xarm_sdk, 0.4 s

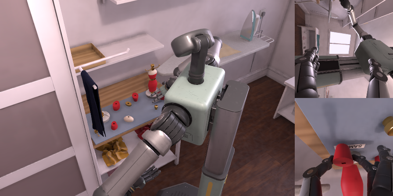R 432 -495 799, 48 -28 -83, 51 86 0, 39, tips 0 -31 145, 23 88 140, 0 27 146, -23 88 140. L 195 139 865, -32 -90 30, 19 25 95, 126, tips 0 76 145, 23 -74 147, 0 -74 147, -23 -74 147. Base. Camera -186 874 2004, 37 -68 -63, -89 -46 -2
right.set_servo_cartesian([431.6, -494.7, 798.8, -179.7, 33.6, 149.7])
right.set_gripper_position(266)
right.move_thumb(0.0, -30.6, 144.6)
right.move_index(23.0, 87.6, 139.8)
right.move_middle(0.0, 26.5, 146.0)
right.move_ring(-23.0, 88.3, 140.3)
left.set_servo_cartesian([195.0, 138.8, 865.2, 72.3, 4.8, -21.4])
left.set_gripper_position(850)
left.move_thumb(0.0, 75.7, 144.9)
left.move_index(23.0, -74.1, 146.5)
left.move_middle(0.0, -74.1, 146.5)
left.move_ring(-23.0, -74.1, 146.5)
base.move(0.0, 0.0, 0.0)

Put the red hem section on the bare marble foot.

right.set_servo_cartesian([437.7, -487.7, 818.6, -179.7, 33.6, 149.7])
right.set_gripper_position(165)
right.move_thumb(0.0, -13.2, 139.8)
right.move_index(23.0, 77.5, 144.7)
right.move_middle(0.0, 2.5, 138.0)
right.move_ring(-23.0, 80.1, 143.8)
left.set_servo_cartesian([195.1, 138.7, 865.1, 72.4, 4.8, -21.4])
left.move_thumb(0.0, 75.8, 144.9)
